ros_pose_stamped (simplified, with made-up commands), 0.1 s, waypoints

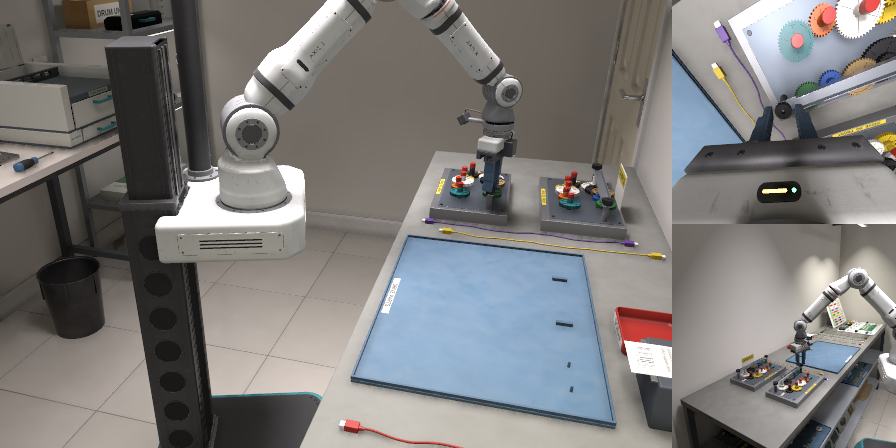R 612 92 96, -1 0 -100, 61 79 -1, 31. Base. Camera 174 -1234 615, 5 91 -42, 100 -5 0
pose: {position: {x: 0.6125, y: 0.0916, z: 0.0956}, orientation: {x: -0.321, y: -0.947, z: 0.003, w: 0.003}}
gripper: {position: 0.0313}
base: {forward: 0.0000, left: 0.0000, turn_left: 0.000}

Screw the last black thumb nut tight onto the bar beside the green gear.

pose: {position: {x: 0.6120, y: 0.0917, z: 0.0954}, orientation: {x: 0.121, y: -0.993, z: 0.000, w: 0.003}}
base: {forward: 0.0007, left: 0.0000, turn_left: 0.000}
